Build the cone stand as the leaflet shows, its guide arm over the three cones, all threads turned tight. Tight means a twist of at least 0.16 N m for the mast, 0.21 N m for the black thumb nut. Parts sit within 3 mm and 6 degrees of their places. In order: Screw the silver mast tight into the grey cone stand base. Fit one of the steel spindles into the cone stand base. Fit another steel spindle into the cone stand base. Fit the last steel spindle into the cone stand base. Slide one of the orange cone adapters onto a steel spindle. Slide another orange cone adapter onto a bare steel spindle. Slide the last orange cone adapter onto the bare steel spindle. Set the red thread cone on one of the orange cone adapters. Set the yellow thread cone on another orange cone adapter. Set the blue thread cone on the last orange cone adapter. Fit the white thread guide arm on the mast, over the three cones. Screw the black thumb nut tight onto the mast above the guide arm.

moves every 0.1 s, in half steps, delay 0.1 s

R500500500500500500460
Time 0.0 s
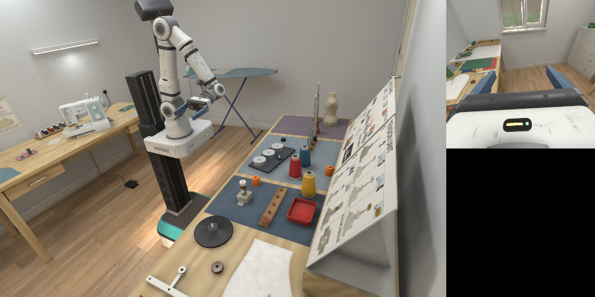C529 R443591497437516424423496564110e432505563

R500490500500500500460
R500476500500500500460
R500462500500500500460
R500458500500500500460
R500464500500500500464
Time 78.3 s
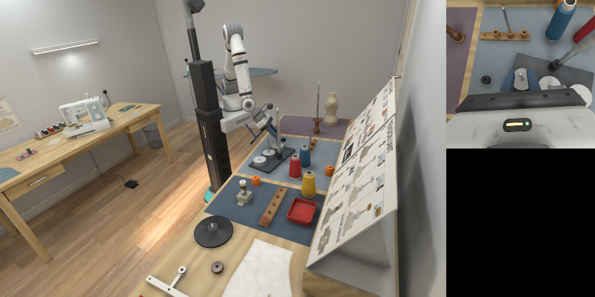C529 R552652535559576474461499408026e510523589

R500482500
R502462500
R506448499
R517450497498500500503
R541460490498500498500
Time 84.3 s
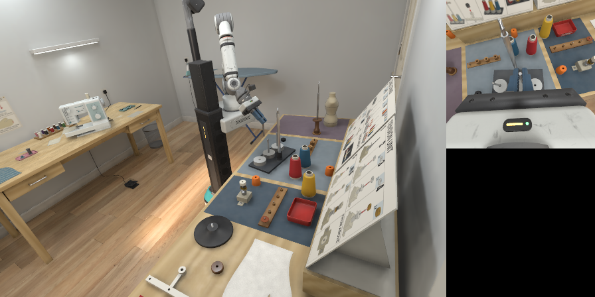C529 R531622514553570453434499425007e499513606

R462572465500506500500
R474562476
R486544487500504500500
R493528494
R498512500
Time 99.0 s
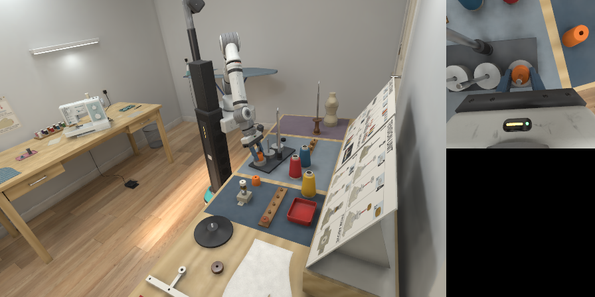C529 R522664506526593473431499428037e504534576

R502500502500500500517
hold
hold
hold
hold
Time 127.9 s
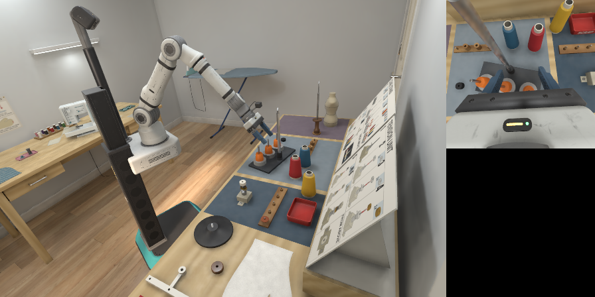C529 R535637503557576469455498411076e440526541

R525500442500476498500
R547502434500472492500
R569504425499468485500
R583506428497468483500
R582508440497470483500
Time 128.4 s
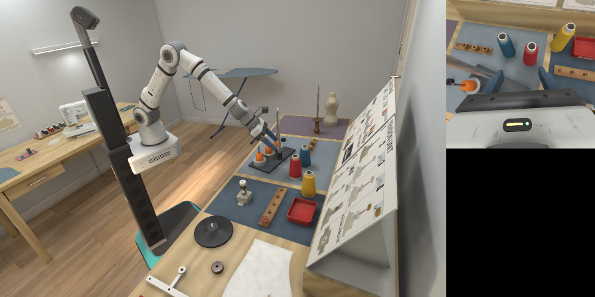C529 R543638486566574485477500403076e443533527

R569506453497474483500
R555506465497480485500
R538502475498488489500
R523502487500492492500
R511500494
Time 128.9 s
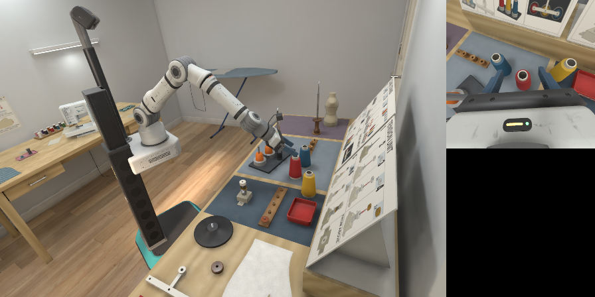C529 R559639475576565498498499400076e450547516

hold
hold
hold
hold
R504514501
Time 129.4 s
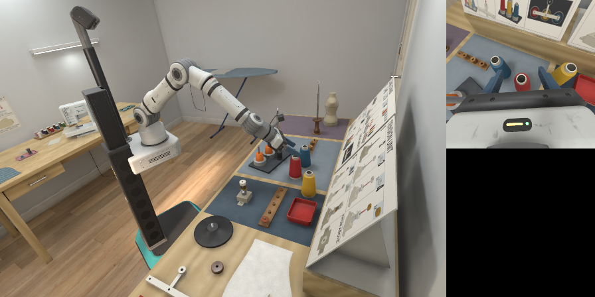C529 R560639474577564499499499400076e451548515

R508528502
R510548502
R506554499
R502554500
R502542500
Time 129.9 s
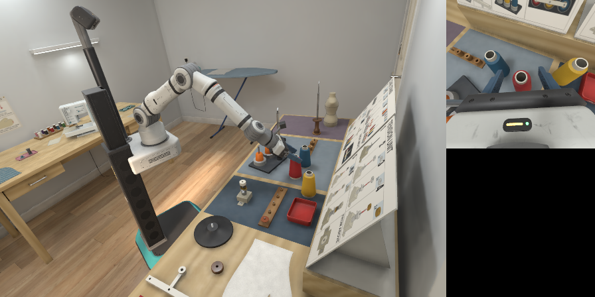C529 R562649474577564499499499400076e454553514

R500530500
R500518500
R500510500
R500502500
hold
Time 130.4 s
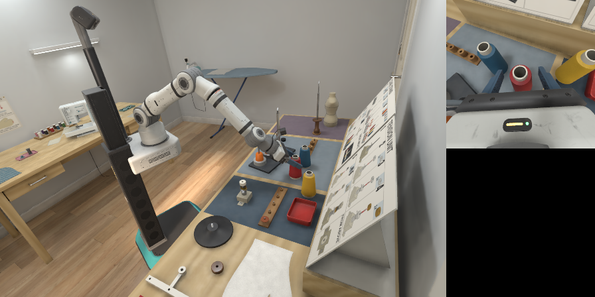C529 R562655475577564499499499400076e456558513

R500498500500500500460
R500500500500500500460
R500500500500500500460
R500500500500500500460
R500498500500500500460
R500498500500500500460
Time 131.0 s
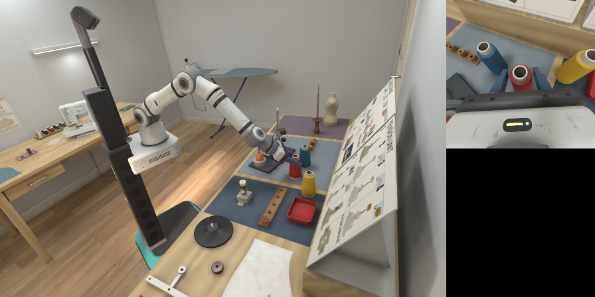C529 R562655474577564499499499400050e456558513

R500500500500500500490
R500500500500500500490
R500500500500500500490
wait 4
R500480500
R498456502
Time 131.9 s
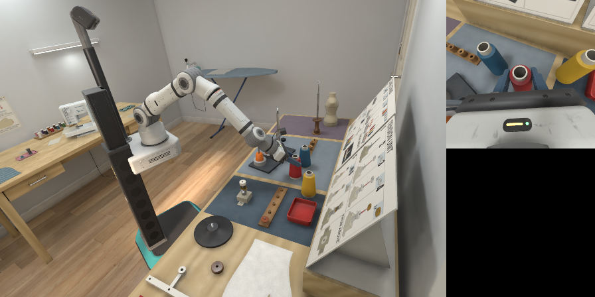C529 R562655475577564499499499400045e456558513

R485432511500504502500
R470422524499508504500
R452420541498512508500
R437424554500516510500
R427432562500518510500
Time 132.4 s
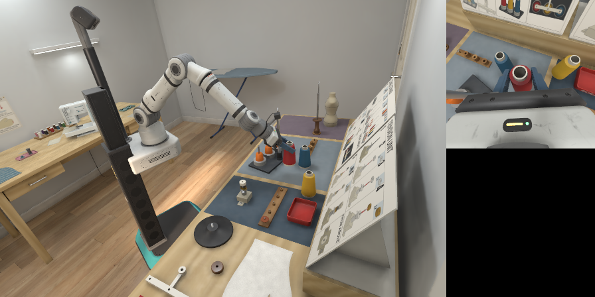C529 R555638480575566494493498400045e449544519

R424436568500520510500
R428444577500520510500
R437448585500522508500
R456458593499522504500
R476466601500522502500
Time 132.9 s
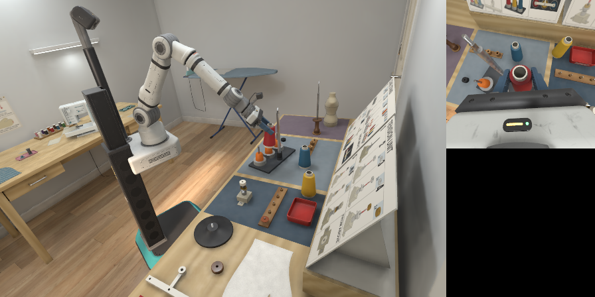C529 R538622499567571481475497403045e434523536

R501478609498520498500
R519486610499520494500
R531498605498520491500
R535502595498520489500
R534506581498516489500
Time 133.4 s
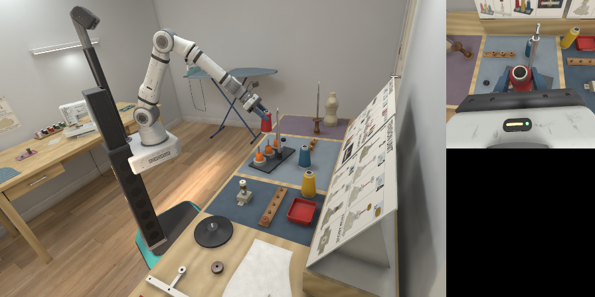C529 R541618525566568468458498409045e431518552

R527506563498512491500
R519504543499508494500
R511504527
R505502513500502498500
hold
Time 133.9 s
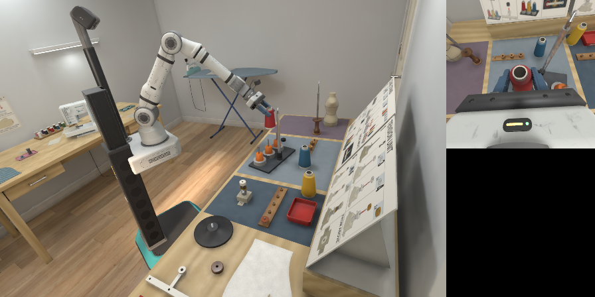C529 R546620538567564462450500413045e436521560

hold
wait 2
R514508491
R528518482
R538530477
R533538480
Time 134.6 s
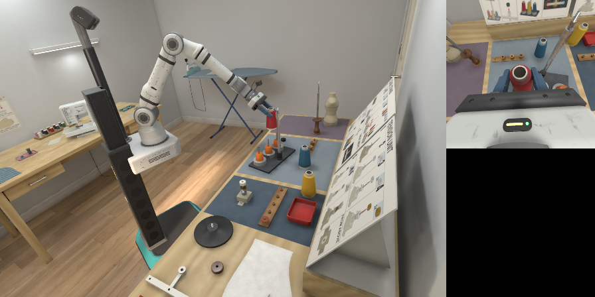C529 R549621537567564461450500413045e439523559

R519552490
R507566495
R500574500
R498574500
R498562500
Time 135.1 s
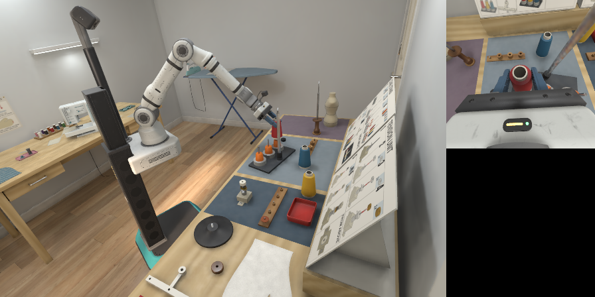C529 R554636534567564461450500413045e449532558

R500546500
R500526500
R498514500
hold
hold
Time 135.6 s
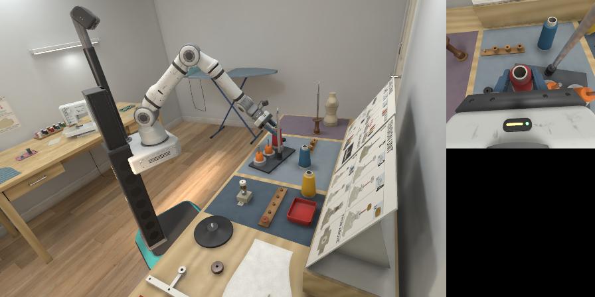C529 R554646534567564462450500413045e455537558

R500500500
hold
hold
R500500500500500500515
hold
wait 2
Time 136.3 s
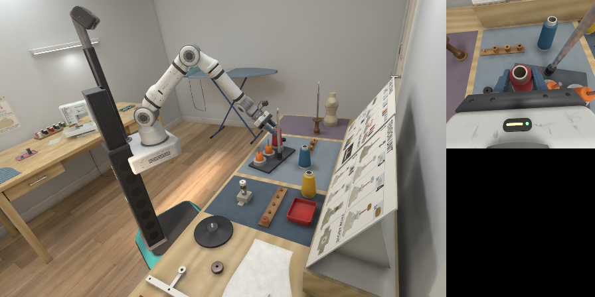C529 R553646534567564461450500413049e455537558

hold
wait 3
R500480500
R500458500
R498438500
R493434494500500500515
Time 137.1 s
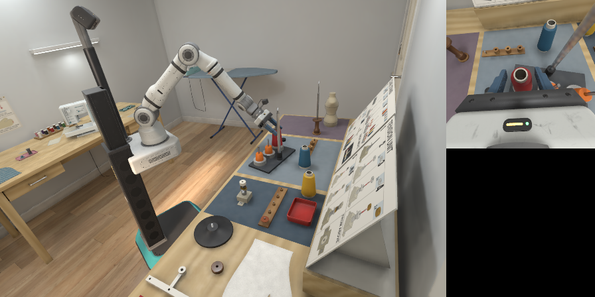C529 R554643534567564461450500413060e453535558

R481440482500502500500
R467452464500506502500
R447470440501508506500
R435484421502510509500
R428496405502512509500
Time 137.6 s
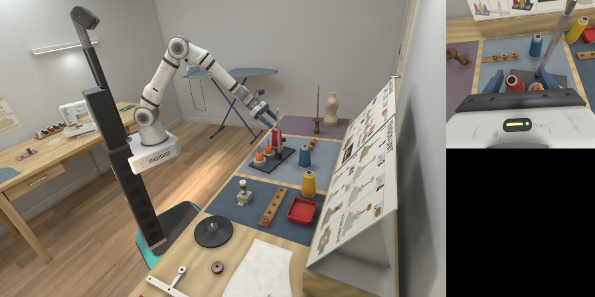C529 R547630527564565459447499415075e443526555

R433502400502514511500
R447508395500516510500
R464510390500516508500
R491512388499516504500
R518512387500516500500
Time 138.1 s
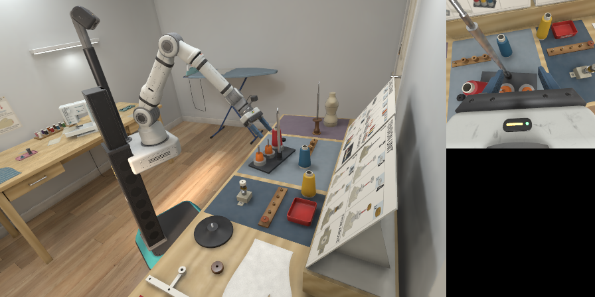C529 R532630502554570453438496422075e437523545

R539516392498516498500
R551514394498516498500
R559514398497516497500
R564514399497516495500
R566516400497516493500
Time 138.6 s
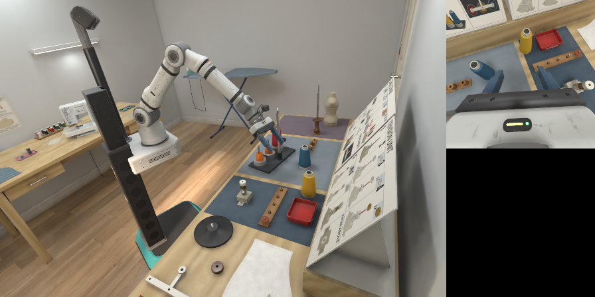C529 R542634474548569446428496431075e447534533

R568514402497514493500
R565514407495514493500
R561514415495512493500
R550512427497512495500
R541506441497508495500
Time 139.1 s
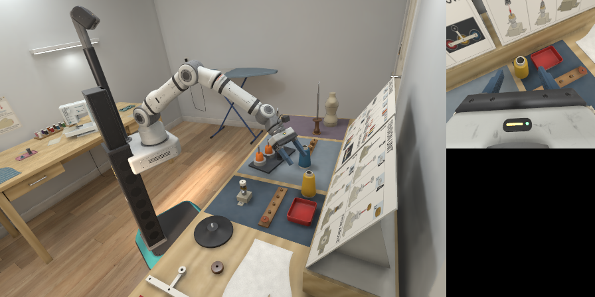C529 R557638450543566439419498441075e458554522

R529504461497506495500
R517502477
R508500490
hold
hold
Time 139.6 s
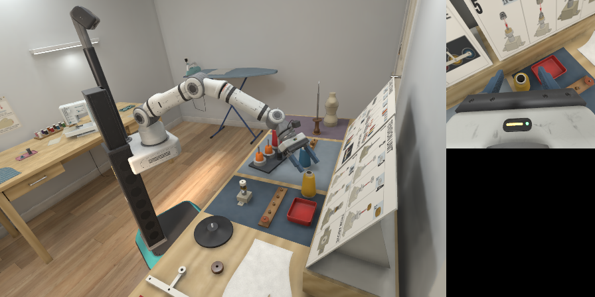C529 R564639440542564436417500445075e462566517

hold
hold
R502514498
R502530498
R503548497
R503552497
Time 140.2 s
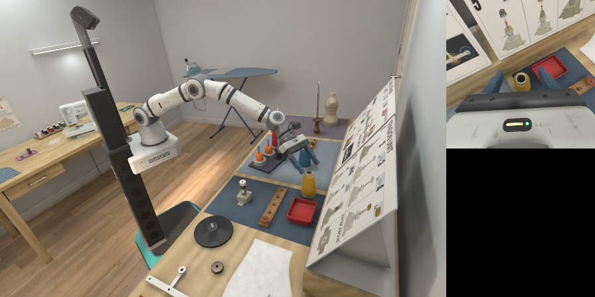C529 R564642440542564436417499445075e463568517

R503552497
R505544497
R502530498
R500520500
hold
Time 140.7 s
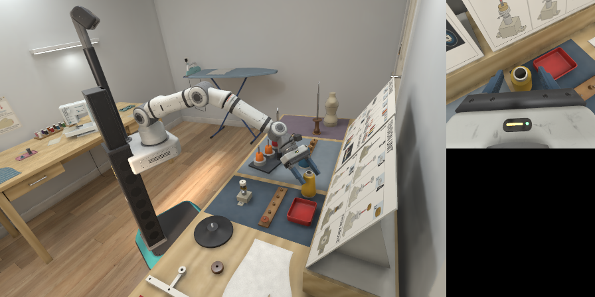C529 R565654439542564436417499445075e466576516

R500502500
hold
R500500500500502500460
R500500500500502500460
R500500500500500500460
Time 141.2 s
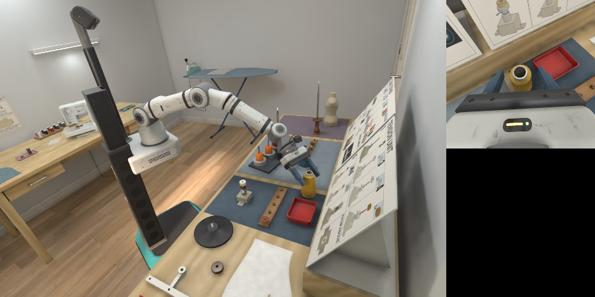C529 R565655439542564435416500445069e466577516

R500500500500500500460
R500500500500500500460
R500500500500500500460
R500500500500500500490
R500500500500500500490
R500500500500500500490
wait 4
R500480500
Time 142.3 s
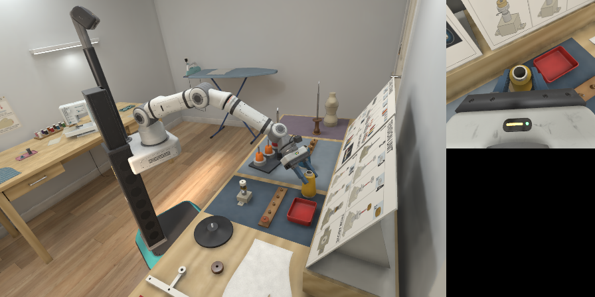C529 R565655439542564435416499445045e466577516

R497460503
R491438514498498498500
R482432529500496500500
R468432554502494502500
R453438576502490502500
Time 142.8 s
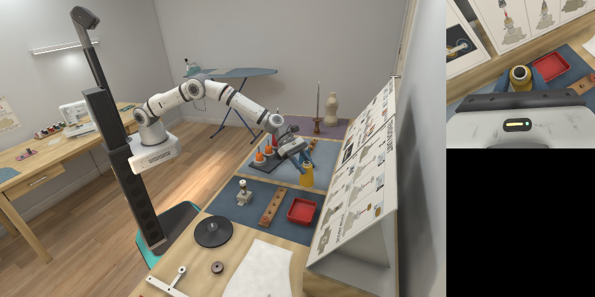C529 R563643443543563436417500444045e463567518

R444446590502488502500
R441452596503488503500
R440458598503488503500
R442462600502488502500
R443464602502488502500
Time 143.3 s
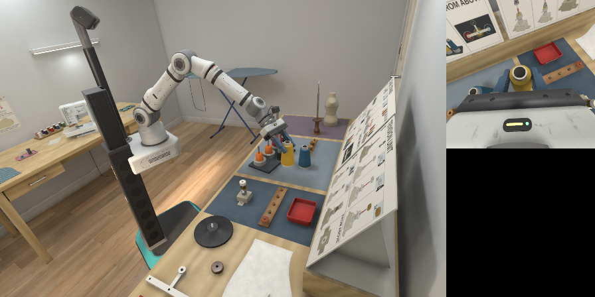C529 R549630466549565442424499435045e451541529

R447464603502488502500
R451466604500488500500
R455468607500488500500
R462472612500488500500
R471476615500488500500
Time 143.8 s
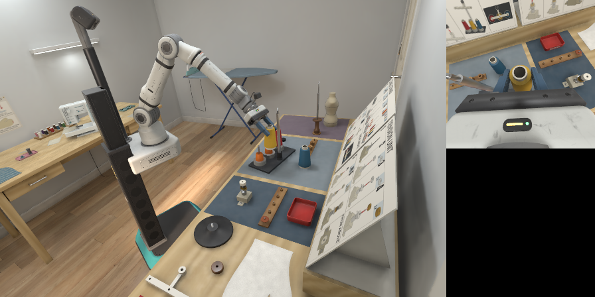C529 R536621493554565447431499428045e438524542

R480484612498490498500
R490492606498490498500
R495498591500490498500
R499504573500492498500
R500506549500494498500
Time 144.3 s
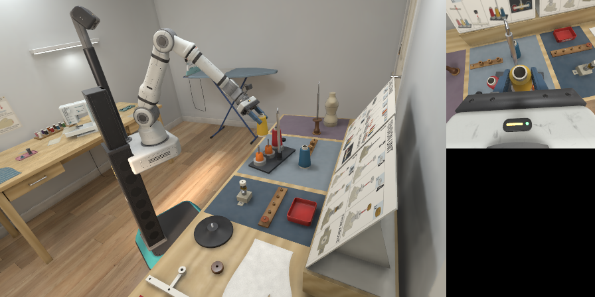C529 R533619519560564452438500422045e430517554

R502504531
hold
R499500504
hold
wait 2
R515508489
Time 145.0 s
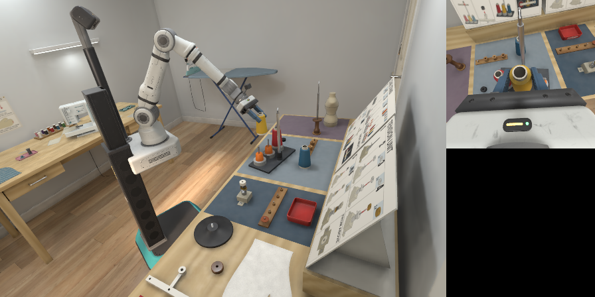C529 R533620524561564453439500421045e430517556

R527518479
R534532475
R527540479
R515552487
R505564495
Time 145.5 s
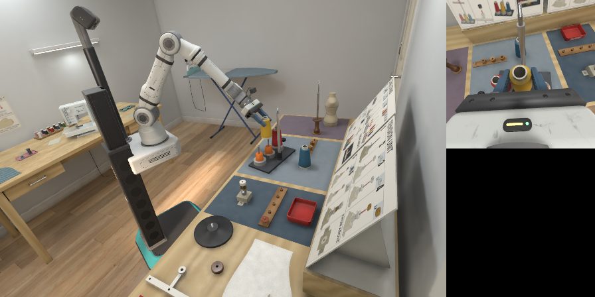C529 R538625520561564453439500421045e437522554

R502574500
R500574500
R500562500
R498544500
R498526502
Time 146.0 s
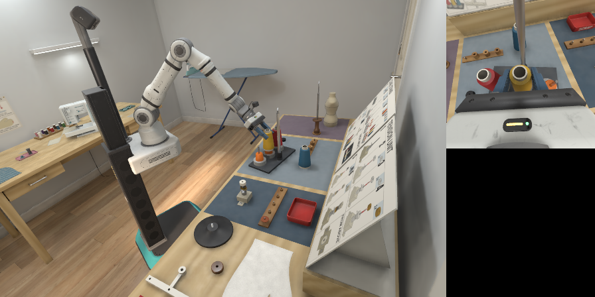C529 R539643519561564453439500421045e448531553

R498514500
R500506500
hold
hold
R500500500
hold
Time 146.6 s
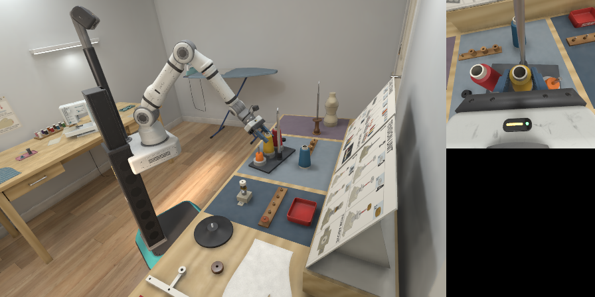C529 R539646519561564453439500421045e450533553

hold
hold
R500500500500500500515
hold
hold
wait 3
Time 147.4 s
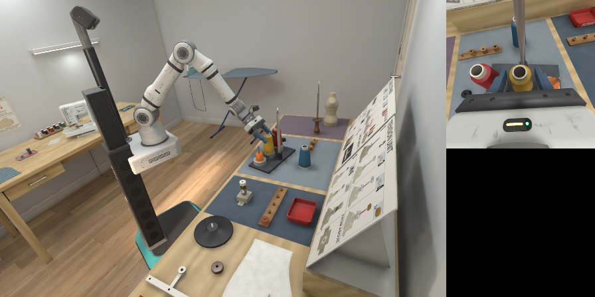C529 R539646519561564453439500421060e450533553

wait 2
R500480500
R500460500
R498438498
R497432495500498500516
R494436482501492504500
R487452466502484509500
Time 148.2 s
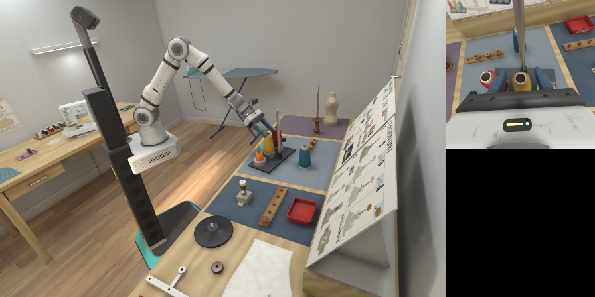C529 R539636519562563453440500420060e444527553

R483470443503478513500
R481484428505472515500
R487494417505466515500
R494502415503466515500
R502508435502474511500
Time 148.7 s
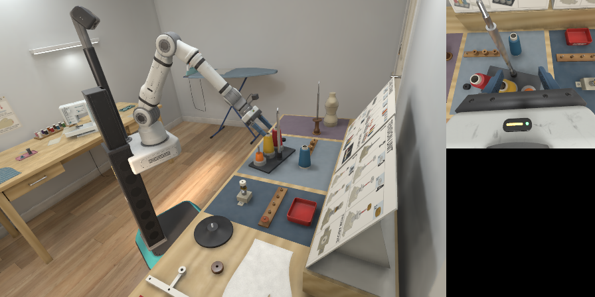C529 R535628505563571468458497410076e435522543

R510506461501482504500
R515504477502488500500
R517504479502488498500
R517506477500488498500
R517504479500488498500
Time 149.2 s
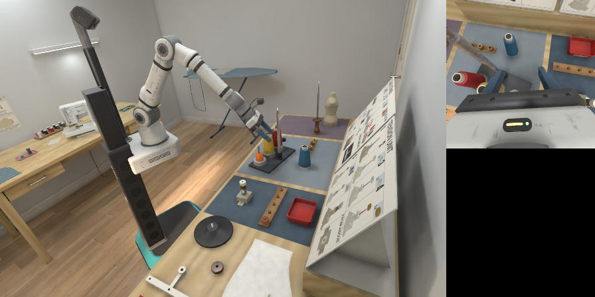C529 R537630494563575480474496404076e436525534

R532508476500484498500
R562514470503474495500
R587522474504464493500
R599524484504462489500
R600522503503462486500
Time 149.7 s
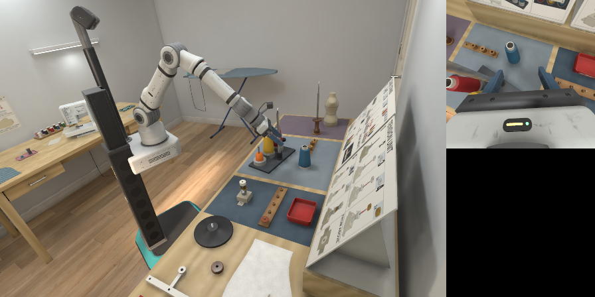C529 R549633487568573493492498400076e444534526

R595520514503464486500
R584518520501468486500
R567516522501476488500
R548510523502482490500
R533506517501488494500
